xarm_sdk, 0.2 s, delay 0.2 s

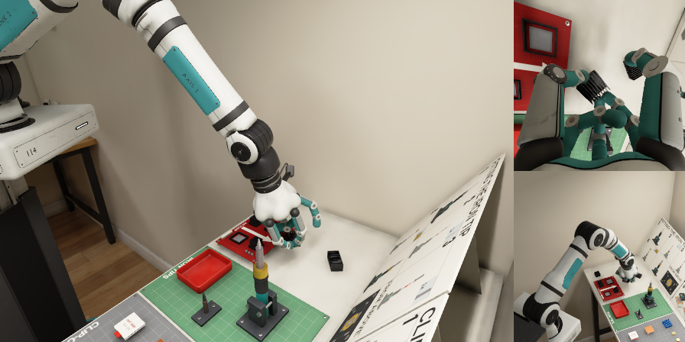R 703 -48 883, 30 7 -95, 23 -97 0, 27, tips 0 -39 146, 66 -21 147, 7 10 146, -7 10 146, 20 7 93. Base. Camera 692 -627 1324, -9 90 -42, 100 8 -5
arm.set_servo_cartesian([703.1, -48.1, 883.0, -179.8, -18.2, 13.3])
arm.set_gripper_position(143)
arm.move_thumb(0.0, -39.2, 146.5)
arm.move_index(65.9, -21.2, 146.9)
arm.move_middle(7.1, 10.2, 146.0)
arm.move_ring(-7.0, 10.1, 145.9)
arm.move_little(19.9, 6.7, 93.4)
base.move(0.0, 0.0, 0.0)

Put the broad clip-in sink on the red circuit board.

arm.set_servo_cartesian([693.2, -13.5, 883.0, -179.4, -18.1, 29.9])
arm.set_gripper_position(63)
arm.move_thumb(0.0, -30.3, 143.7)
arm.move_index(65.6, -21.2, 147.1)
arm.move_middle(4.3, 4.4, 143.1)
arm.move_ring(-4.4, 4.1, 142.8)
arm.move_little(20.0, 6.7, 93.2)
